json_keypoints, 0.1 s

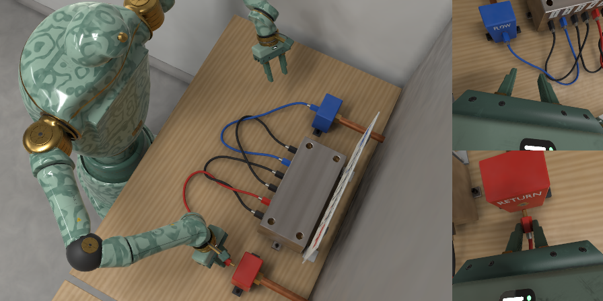R 602 -242 876, 48 -1 -88, 0 -100 1, 21. L 484 346 990, 46 -27 -85, -50 -86 1, 44. Base. Camera 708 -504 2415, -16 35 -92, 88 47 2
{"right": {"points": [543.9, -241.5, 981.1, 601.7, -221.6, 875.8, 601.7, -262.7, 876.0]}, "left": {"points": [429.5, 378.3, 1091.9, 468.1, 318.1, 990.3, 500.4, 373.5, 990.0]}, "base": [0.0, 0.0, 0.000]}

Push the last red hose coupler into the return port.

{"right": {"points": [557.6, -241.7, 981.5, 615.7, -232.3, 876.4, 615.7, -252.3, 876.5]}, "left": {"points": [429.3, 378.2, 1092.4, 467.9, 318.0, 990.9, 500.2, 373.4, 990.5]}, "base": [-0.1, 0.0, 0.000]}
